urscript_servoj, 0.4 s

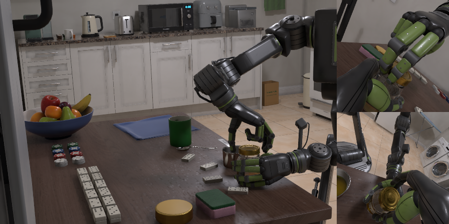R joints 62 34 -48 63 95 -103 -90, 508 -228 102, -1 0 -100, -44 90 0, 70, tips 15 5 124, 24 89 126, 6 89 125, -10 40 66, -21 39 60. L joints 31 -10 -52 56 134 -4 -39, 512 -258 47, 2 -98 -20, -99 1 -12, 34, tips 17 -13 123, 26 -66 124, 10 -59 127, -12 -67 121, -27 -75 109. Torso joints 367. Camera 1690 157 507, -86 -46 -24, -46 89 -4
servoj([1.0770, 0.5956, -0.8386, 1.1018, 1.6659, -1.8043, -1.5771]) # right
rq_move(70) # right
set_thumb([0.015, 0.005, 0.124]) # right
set_index([0.024, 0.089, 0.126]) # right
set_middle([0.006, 0.089, 0.125]) # right
set_ring([-0.010, 0.040, 0.066]) # right
set_little([-0.021, 0.039, 0.060]) # right
servoj([0.5341, -0.1740, -0.9098, 0.9757, 2.3373, -0.0751, -0.6741]) # left
rq_move(164) # left
set_thumb([0.017, -0.013, 0.123]) # left
set_index([0.026, -0.066, 0.124]) # left
set_middle([0.010, -0.059, 0.127]) # left
set_ring([-0.012, -0.067, 0.121]) # left
set_little([-0.027, -0.075, 0.109]) # left
set_torso([0.367])

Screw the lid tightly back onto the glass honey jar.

servoj([1.0732, 0.5965, -0.8381, 1.1050, 1.6652, -1.8013, -1.5762]) # right
rq_move(69) # right
set_middle([0.006, 0.089, 0.126]) # right
servoj([0.5333, -0.1752, -0.9080, 0.9745, 2.3357, -0.0759, -0.6766]) # left
rq_move(204) # left
set_thumb([0.019, -0.056, 0.111]) # left
set_index([0.020, -0.041, 0.116]) # left
set_middle([0.005, -0.040, 0.118]) # left
set_ring([-0.012, -0.063, 0.120]) # left
set_little([-0.028, -0.071, 0.109]) # left
